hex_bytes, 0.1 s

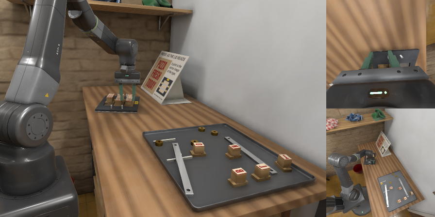R -151 281 1012, 0 100 0, -100 0 -7, 43. Base. Camera 365, 1 31 95, 100 -5 0

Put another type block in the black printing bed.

9057528007F87FB7EE9C3800800800
